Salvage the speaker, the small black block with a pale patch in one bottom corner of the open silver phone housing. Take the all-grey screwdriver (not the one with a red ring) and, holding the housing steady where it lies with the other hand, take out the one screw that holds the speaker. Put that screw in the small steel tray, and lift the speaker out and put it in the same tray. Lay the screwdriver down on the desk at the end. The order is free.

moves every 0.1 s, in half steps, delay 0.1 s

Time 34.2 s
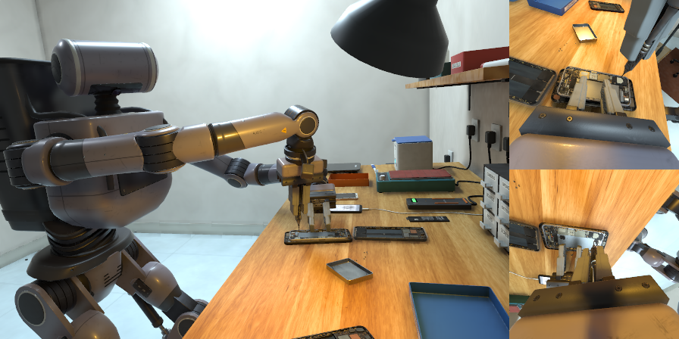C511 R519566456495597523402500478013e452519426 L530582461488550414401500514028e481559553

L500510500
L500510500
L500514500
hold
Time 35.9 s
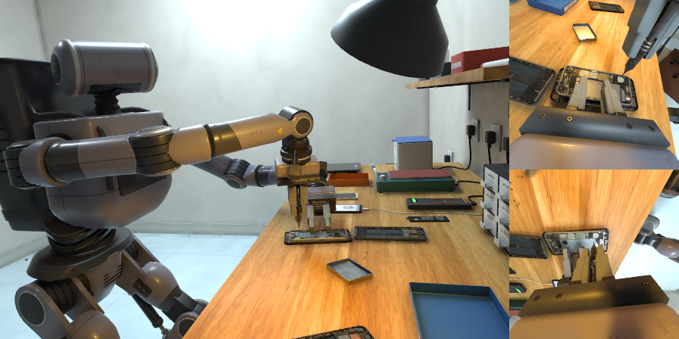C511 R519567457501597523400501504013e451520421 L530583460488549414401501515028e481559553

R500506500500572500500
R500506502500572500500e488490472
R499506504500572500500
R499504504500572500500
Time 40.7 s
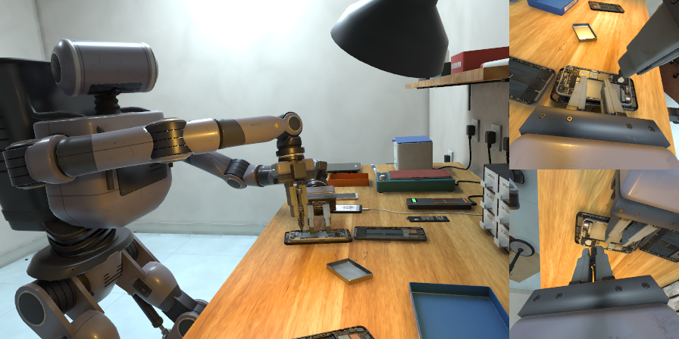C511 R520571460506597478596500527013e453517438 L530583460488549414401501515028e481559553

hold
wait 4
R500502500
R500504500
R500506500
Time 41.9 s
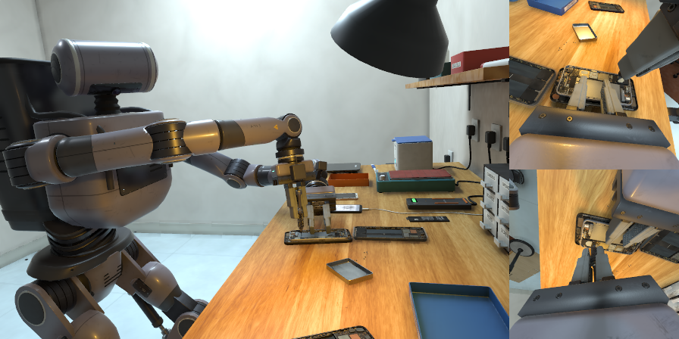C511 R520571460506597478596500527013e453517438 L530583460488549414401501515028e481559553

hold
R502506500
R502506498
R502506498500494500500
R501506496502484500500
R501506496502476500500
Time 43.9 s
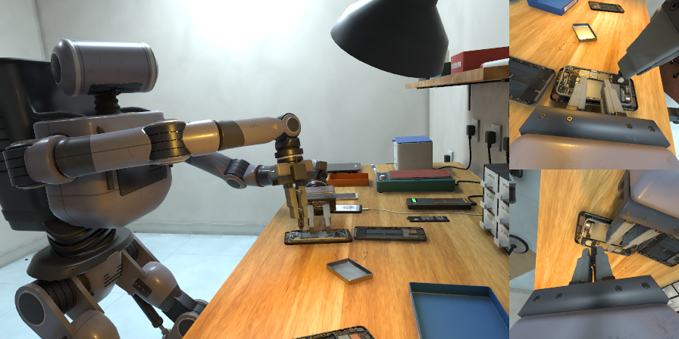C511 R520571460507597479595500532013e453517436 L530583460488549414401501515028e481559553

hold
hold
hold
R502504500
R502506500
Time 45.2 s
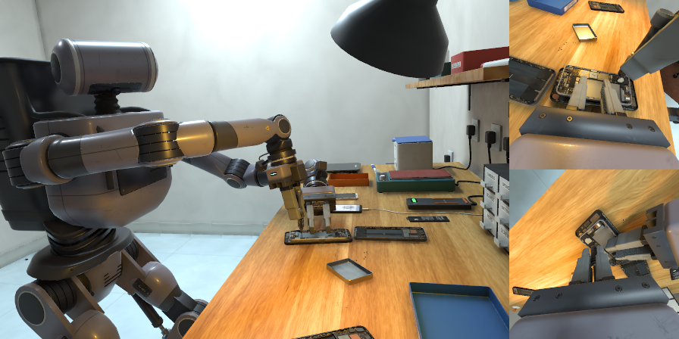C511 R519571460518597487557500582013e452516425 L530583460488549414401501515028e481559553

R499506494500402502500
R501506494500402502500
R501506494500402502500
R501506494500402502500e490510476
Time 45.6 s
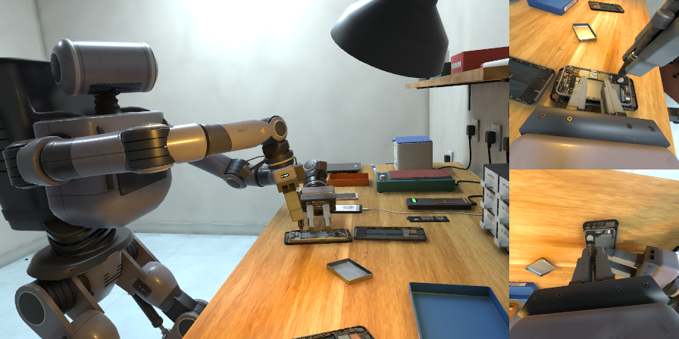C511 R518571459522598501492501600013e449518416 L530583460488549414401501515028e481559553

R503506494500402502500
R503506494500404502500
R503506494500404502500
R505506495500402502500
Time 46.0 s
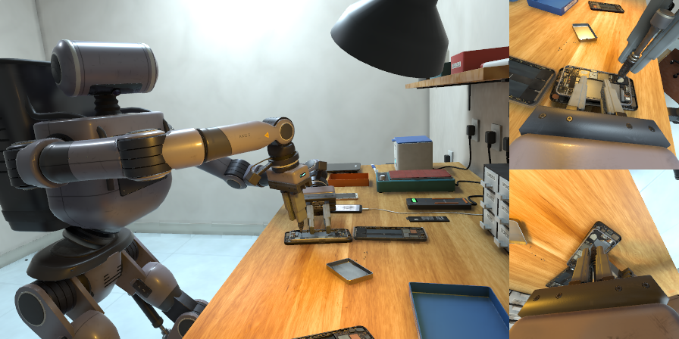C511 R519571458516598515430500572013e448520413 L530583460488549414401501515028e481559553

R505506495500402502500
R505506497500404500500
R505508497500404500500
R506508499500408502500
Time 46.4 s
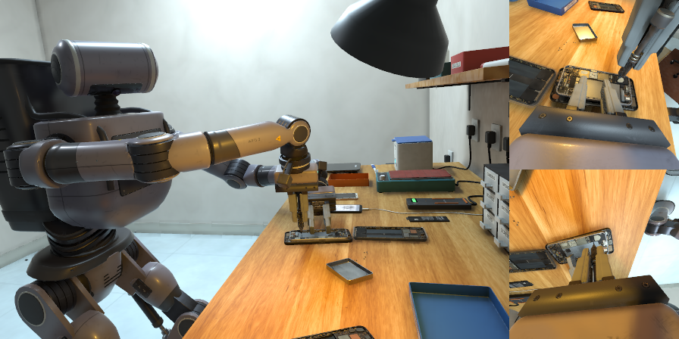C511 R520571457503597522401500512013e450522419 L530583460488549414401501515028e481559553

R502506498500440502500
hold
R500508498500494500500 L500516500
hold
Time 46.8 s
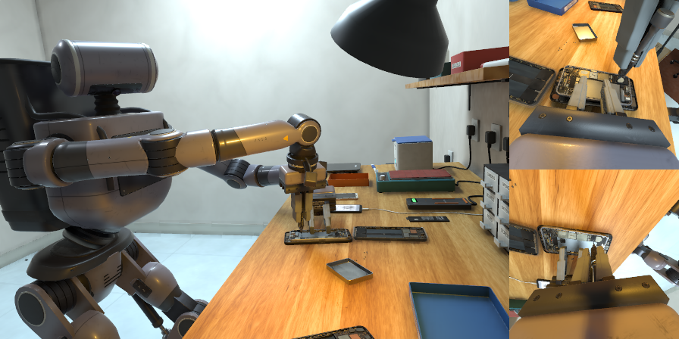C511 R520571457495597522403501477013e453522430 L530583460488549414401501515028e481559553

L500514502
hold
hold
R500498498 L502516502
R500490500498506500500
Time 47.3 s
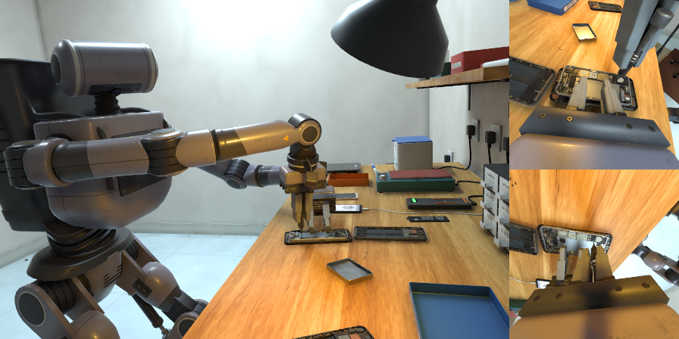C511 R520571457495597522403500476013e453522431 L530583460488549414401501515028e481560553

R498490500498536500500e493490456
R496496499500566498500e485494431 L500514500
R496502497500588498500 Le498502498
R494502499502600498500e482498434
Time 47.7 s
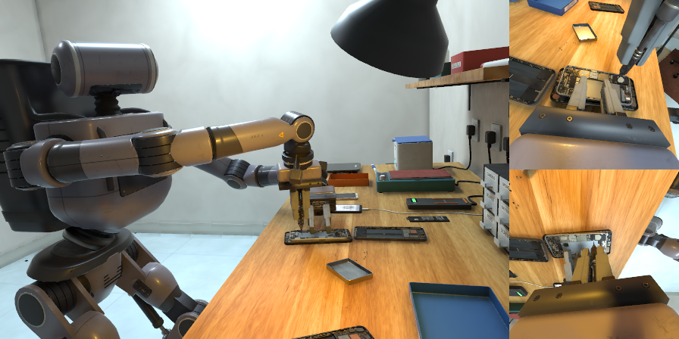C511 R520570457503598521400501508013e451520423 L530583460488548413401501515028e481560553

R495496503502606498500 L500514502504500501500
R495504503502608498500
R497500506500608498500 L500516502
R497500506500608498500
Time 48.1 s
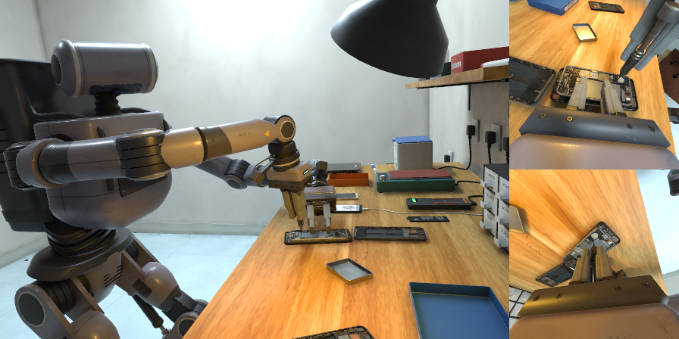C511 R519570457518597514433502574013e448520412 L530583460487549414401500515028e481560552

R499500506500608498500e506478515 L500514502
R501502506500610500500
R501500508500608498500
R503500507500608498500 L500516502
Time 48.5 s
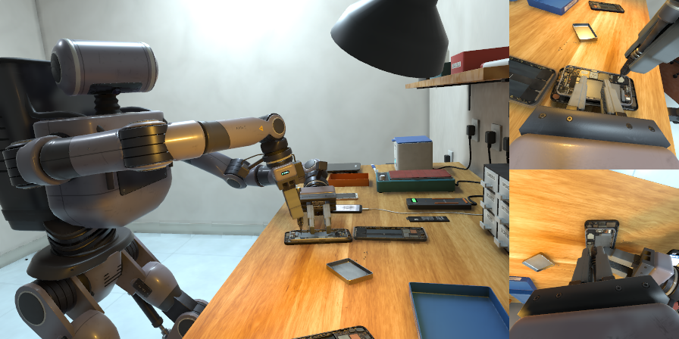C511 R518570459523597497504502600013e448516415 L530583460488549414401500515028e481559552

R505500505500608498500e515492557
R505502505500610498500 L500514502
R505502505501608496500
R506504503501608496500
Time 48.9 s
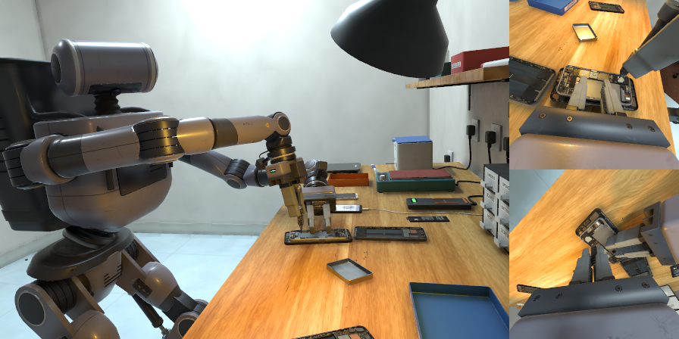C511 R519570460516597481573501569013e452515426 L530583460488549414401500514028e481559552

R504506501500584498500
R502508500500544500500
hold
R502502500
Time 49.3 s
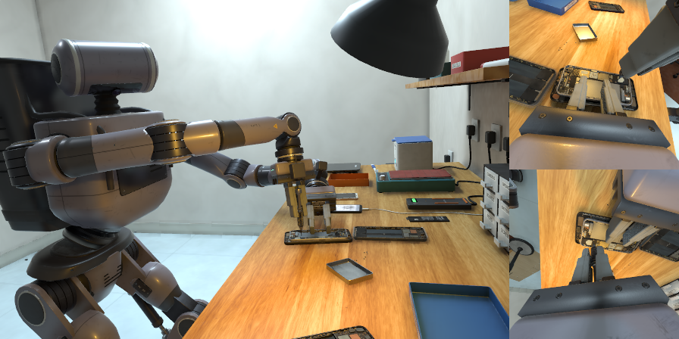C511 R520571460506597476596500527013e453517438 L530583460488549414401500514028e481559552

hold
hold
hold
R502502498
R502504498
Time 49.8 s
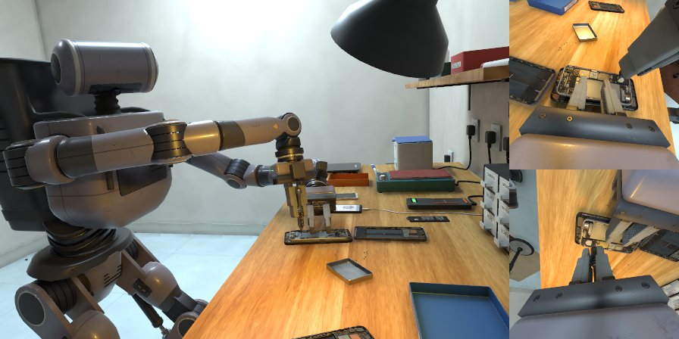C511 R520571460507597476596500527013e453518438 L530583460488549414401500515028e481559552

R502506498
R500508500
R500506500
R500506500500494500500
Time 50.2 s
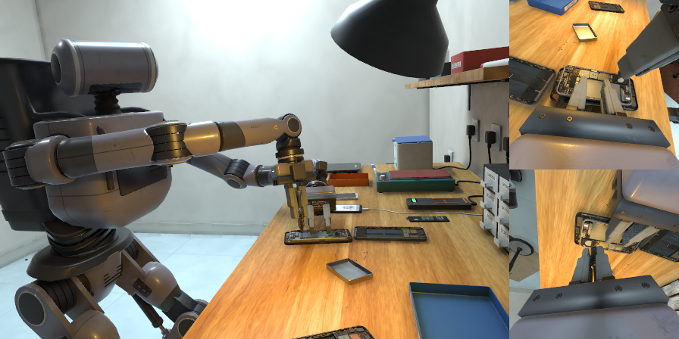C511 R520571460507597476596500527013e453518438 L530583460488549414401500515028e481559552

R500506500500464502500e495490471
R498506500500430502500
R497506495502410502500
R497506495502406502500
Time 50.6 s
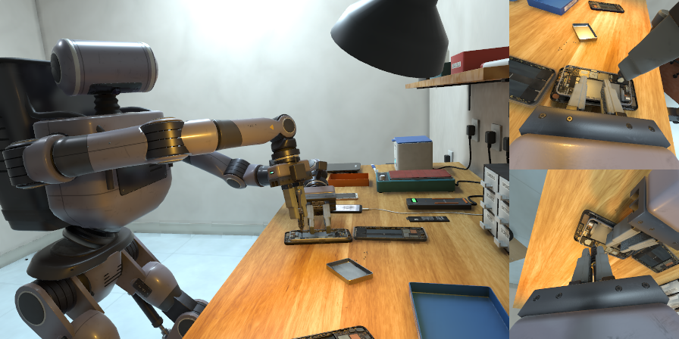C511 R519571460514597479583501556013e453516433 L530583460488549414401500515028e481559552

R499506496499406504500e487500443
R499506494499406504500
R499506494500406502500
R499506494500406502500e488506460
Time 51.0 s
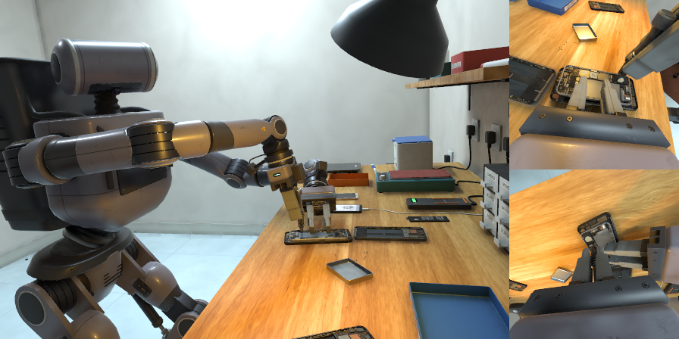C511 R519571459523597492530501595013e450516420 L530583460488549414401500515028e481559552

R499506492500406502500
R501506492499406504500
R503506492497404504500
R503508492498406502500
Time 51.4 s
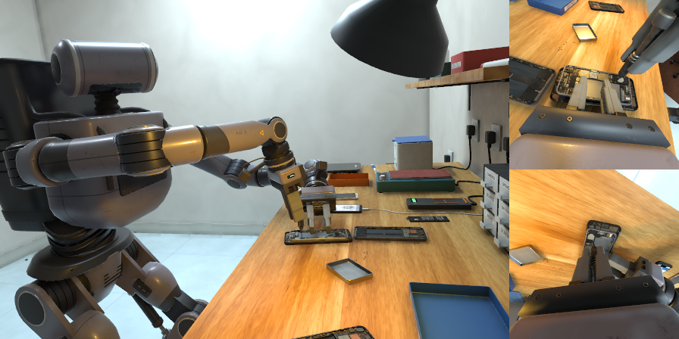C511 R519571458522597508464501593013e448518412 L530583460488549414401500515028e481559552

R503506494498408502500e501508504
R505508493500406502500
R505508495498406502500
R507508495498406502500
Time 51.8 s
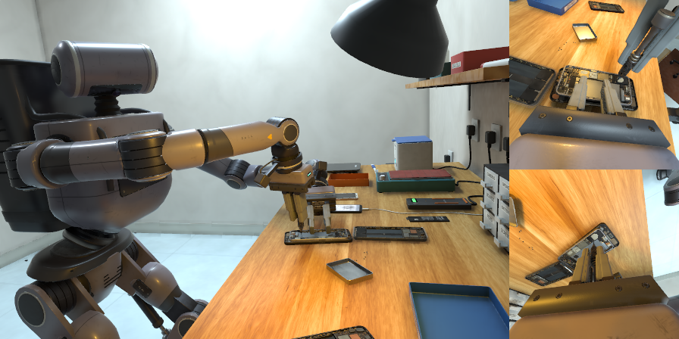C511 R519571457512597520414500551013e448521413 L530583460488549414401500514028e481560552

R507508497498406502500
R506506499498412502500
R504498499498442500500
R502492498498484500500
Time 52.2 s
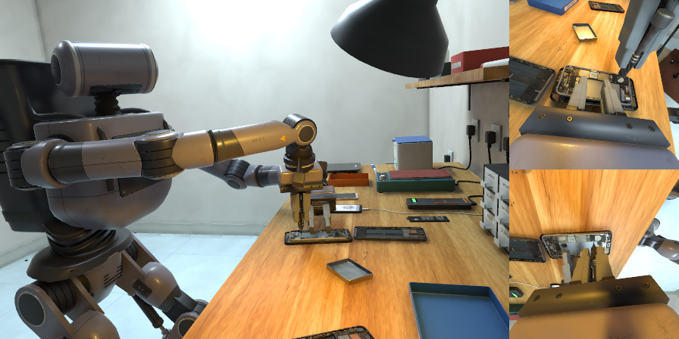C511 R520571457498597522400500491013e452522425 L530583460488549414401500514028e481560553

R501490496500536498500e490490460
R498494500500576498500e481494432
R496500499500598498500
R495502503500608498500e482494448
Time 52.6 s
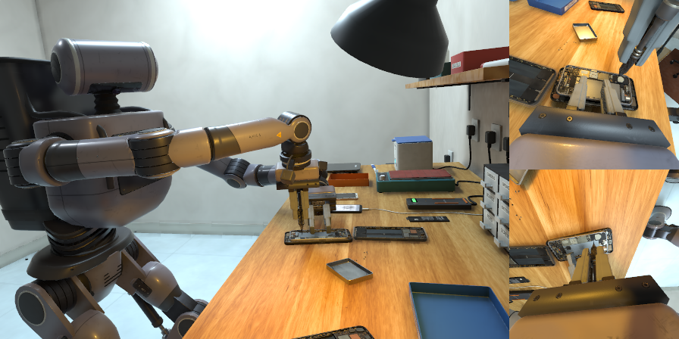C511 R520570457506598521403501522013e451520420 L530583460488549414401500514028e481559552

R495500503500614498500
R495500503502614498500e489480478
R497502506502616498500 L500516502
R499500508500618498500
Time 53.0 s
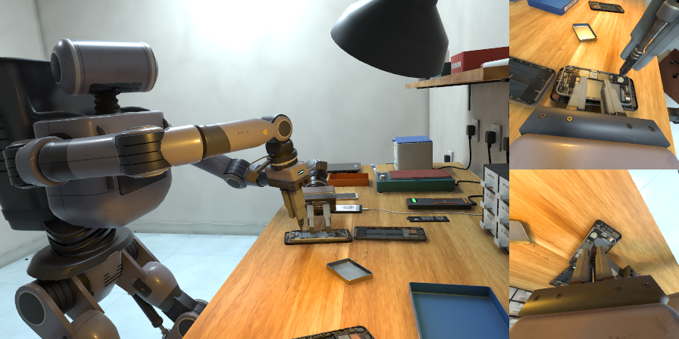C511 R519570458521597511448502586013e448518412 L530583460487549414401500515028e481559552

R501500508500618498500 L500514502
R501500506500620498500e515486545
R503502505500620498500
R505500505500620498500e514490565
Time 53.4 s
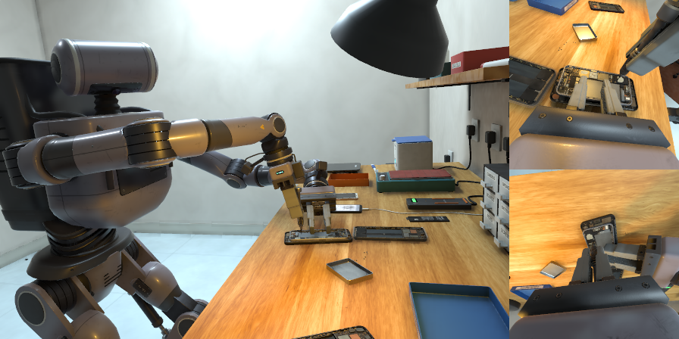C511 R519570459522597491530502595013e449515418 L530583460487549414401500515028e481559552

R505502505501620496500
R506502503501620496500
R504506503500598498500
R504504503500554500500
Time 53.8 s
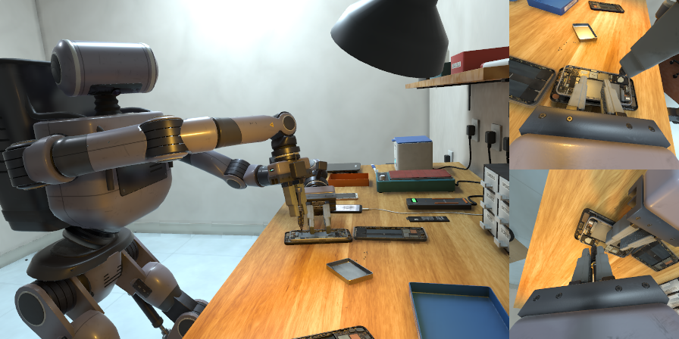C511 R520570460510597478592500540013e453515432 L530583460488549414401500514028e481559552

hold
hold
hold
hold
R500504500496500497500
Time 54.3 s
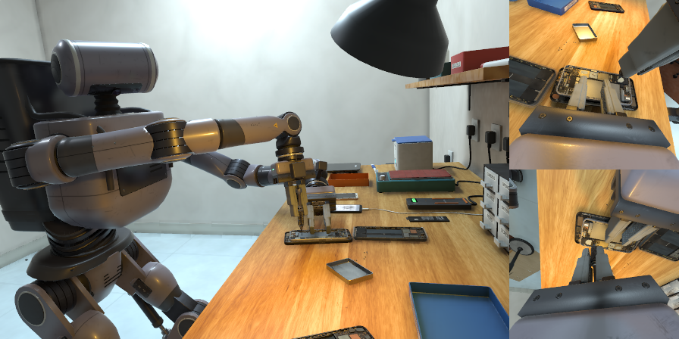C511 R520570460506597476596500527013e453517439 L530583460488549414401500514028e481559553

R500506500494500497500
R500510500494500499500
R500510500
R502508500
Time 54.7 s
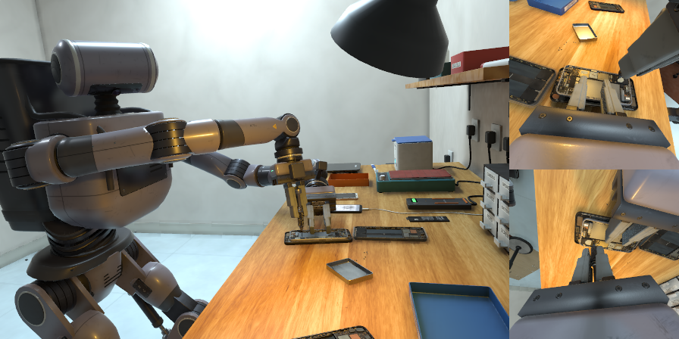C511 R520571460508596473596500527013e453517439 L530583460488549414401500515028e481559552

R500506500502494500500
R500506498502462502500
R498506498502428502500e494488436
R497506495502408502500
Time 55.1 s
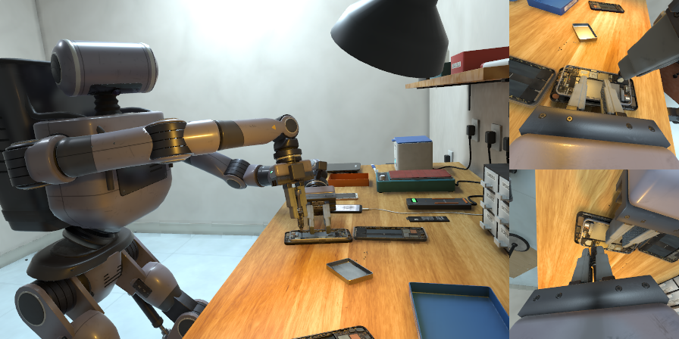C511 R520571460510596474593500537013e453517436 L530583460488549414401500515028e481559552

R497506495500404502500
R497506495500404502500e484496435 L500516500
R499506494499404504500
R499506494499404504500
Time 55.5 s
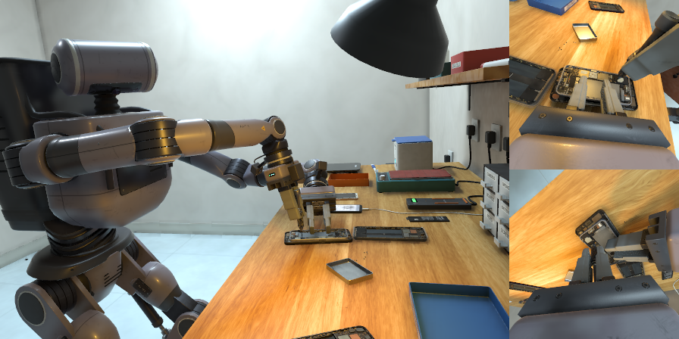C511 R519571460524596485551501586013e450515422 L530583460488549414401500515028e481559552

R499508492499404504500 L502514502
R499508492500404502500e488514462
R501508492499404504500e490512474
R503508492497404504500e496516487
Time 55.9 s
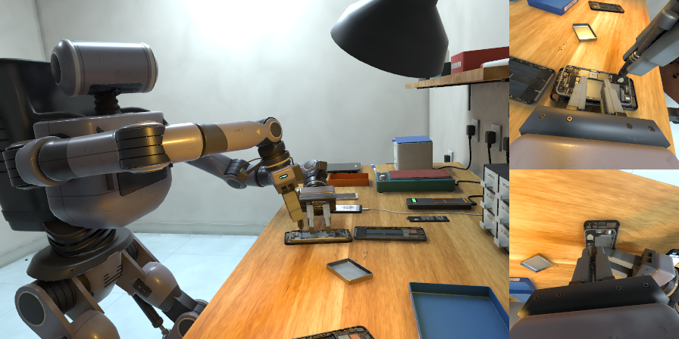C511 R518571458527596503485501599013e447517412 L530583460488549414401500514028e481559552

R503508492497404504500e499522496
R503508492500404502500e505518507 Le498500498
R505508493500404502500
R505508495498404502500
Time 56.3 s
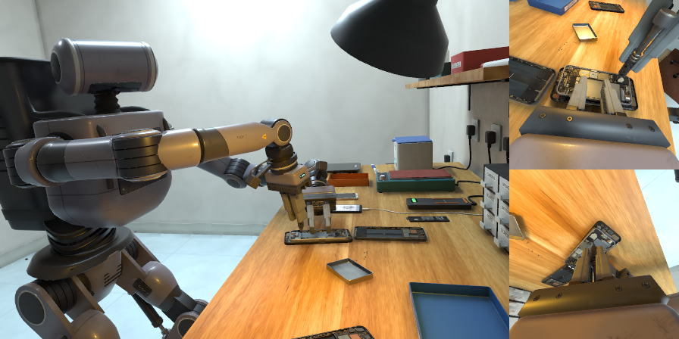C511 R519571457518596519426501567013e447520410 L530583461488549414401500514028e481559552

R505508495498406502500
R507508497498410502500
R507508497498416502500
R504502499498438502500
